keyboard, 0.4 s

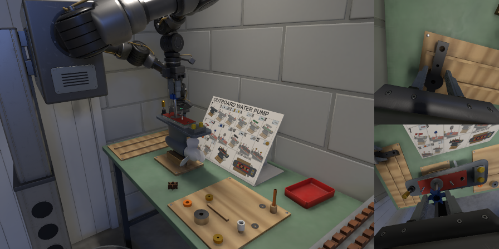R -61 238 1065, 0 100 1, 56 0 -83, 41. L -58 496 1389, 0 100 0, -82 0 -57, 42. Base. Camera 560, -1 34 94, 100 3 0

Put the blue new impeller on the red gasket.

R> f9 x5
